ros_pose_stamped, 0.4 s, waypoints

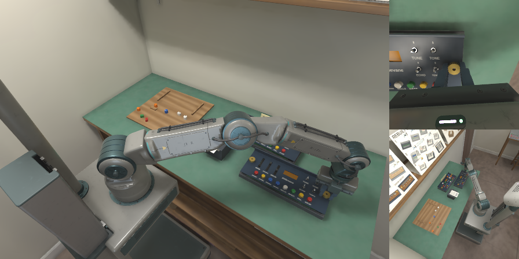R 461 -589 55, 0 0 -100, 9 -100 0, 23. Base. Camera -137 -483 820, 56 46 -69, 59 -81 -6
pose: {position: {x: 0.4609, y: -0.5891, z: 0.0550}, orientation: {x: -0.999, y: -0.046, z: 0.000, w: 0.001}}
gripper: {position: 0.0231}
base: {forward: 0.0000, left: 0.0000, turn_left: 0.000}

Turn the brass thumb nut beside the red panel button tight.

pose: {position: {x: 0.4610, y: -0.5891, z: 0.0519}, orientation: {x: -0.999, y: -0.041, z: 0.000, w: 0.001}}
gripper: {position: 0.0381}
base: {forward: 0.0001, left: 0.0000, turn_left: 0.000}
